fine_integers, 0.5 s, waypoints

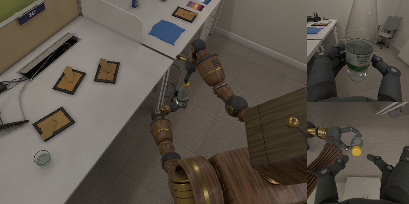R 720 -44 1044, 0 0 -100, 78 -63 0, 46, tips 0 -33 145, 23 103 129, 0 30 147, -23 103 129. L 714 -39 862, 52 -84 -14, -85 -53 0, 53, tips 0 38 144, 23 -33 147, 0 -33 147, -23 -33 147. Camera -78 470 2086, 53 -22 -82, -25 -96 9
71961,-4400,104415,-28311,-13579,28,4559,0,-3289,14491,2303,10277,12893,0,3040,14660,-2303,10277,12893,71391,-3912,86230,17397,-9605,15047,5280,0,3784,14435,2303,-3277,14662,0,-3266,14663,-2303,-3255,14673

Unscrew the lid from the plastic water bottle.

71399,-4197,102660,-31422,353,-34,4599,0,-3330,14465,2303,10269,12901,0,3075,14666,-2303,10269,12901,71370,-3904,86322,17391,-9601,15053,3809,0,825,13557,2303,-1528,14265,0,-1518,14264,-2303,-1504,14274
